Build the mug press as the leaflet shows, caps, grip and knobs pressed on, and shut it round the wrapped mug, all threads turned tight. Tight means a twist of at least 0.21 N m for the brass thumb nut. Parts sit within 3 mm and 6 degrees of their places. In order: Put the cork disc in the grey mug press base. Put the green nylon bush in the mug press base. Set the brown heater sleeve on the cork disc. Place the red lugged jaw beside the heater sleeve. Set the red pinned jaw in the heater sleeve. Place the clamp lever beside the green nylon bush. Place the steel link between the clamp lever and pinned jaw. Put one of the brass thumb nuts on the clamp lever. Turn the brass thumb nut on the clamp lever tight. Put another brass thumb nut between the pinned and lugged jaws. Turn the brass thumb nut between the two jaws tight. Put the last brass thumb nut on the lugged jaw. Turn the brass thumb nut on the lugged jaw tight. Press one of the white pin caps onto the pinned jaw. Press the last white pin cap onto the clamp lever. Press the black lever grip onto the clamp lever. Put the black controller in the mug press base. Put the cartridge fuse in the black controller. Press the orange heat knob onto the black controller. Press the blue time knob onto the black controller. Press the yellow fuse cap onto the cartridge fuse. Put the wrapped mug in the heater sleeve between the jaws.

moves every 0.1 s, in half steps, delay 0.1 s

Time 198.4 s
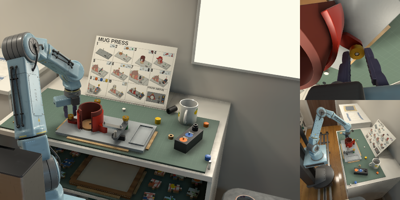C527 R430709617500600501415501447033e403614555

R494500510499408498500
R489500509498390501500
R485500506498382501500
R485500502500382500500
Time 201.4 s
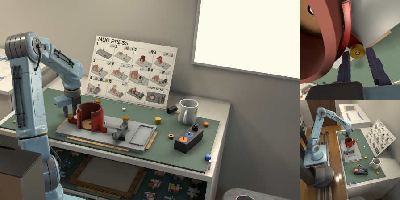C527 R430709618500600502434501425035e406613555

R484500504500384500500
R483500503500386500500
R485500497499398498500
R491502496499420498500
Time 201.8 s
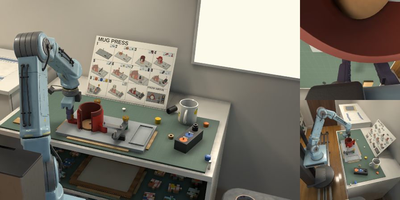C527 R426709619500600501512501401036e413612554

R494500494500454500500
R500500496500488500487
R503500498500530500500
R509500500500564500500
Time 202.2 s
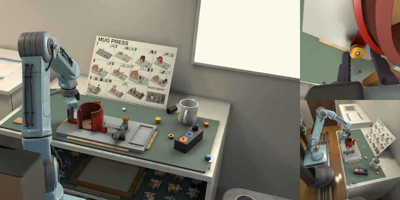C527 R425709618500600501540501408035e414611553

R513500499500594500500
R514500497500612500492
R515500494500620500500
R514498492500618500500e461508504
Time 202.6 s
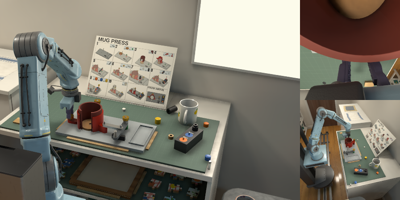C527 R428709618500600501467501405027e408612554

R510498490500604500504
R508498491500584500500
R503498494500548500500
R503498496500512500510
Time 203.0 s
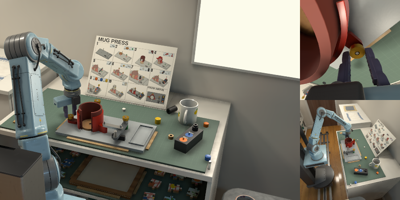C527 R430709617500600501417501444027e403614555

R501498502500472500508
R498500508500438500500
R494500510500410500500
R489502509497392499500
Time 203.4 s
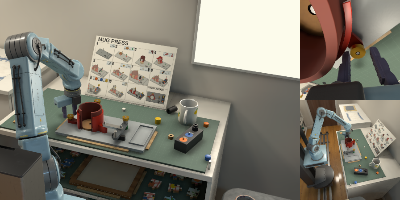C527 R430709618500600502428501431035e405613555

R484500504497384499500
R483500503500384500500
R487500498500400500500
R491502496500420500500
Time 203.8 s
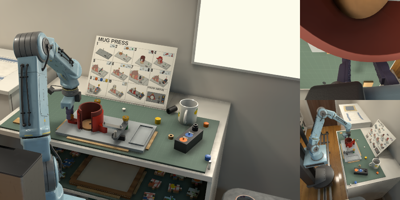C527 R427709619500600501503501400035e411612554

R495500496500454500500
R500498496500490500488
R503500498500530500500
R506500499500564500500
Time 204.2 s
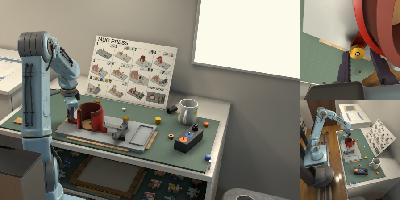C527 R426709618500600501539501408034e414611553

R511500499500592500491
R512500498500612500500
R513500495500620500500
R511498491501620502504
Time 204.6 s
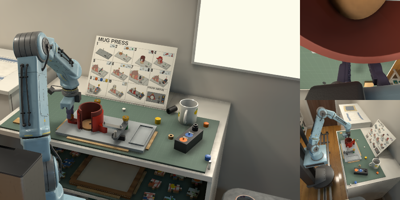C527 R428709618500600501479501402027e410612554

R508498491501604502500
R507498492500582500500
R503498494500548500500
R501498497500514500510
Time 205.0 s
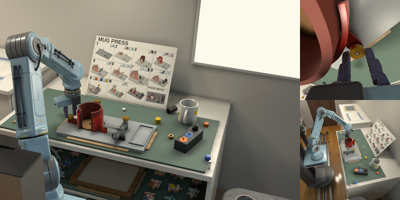C527 R430709617500600501418501443027e404613554

R499498503500474500508
R498500508500438500500
R494500510500408500500
R489500509497392499500
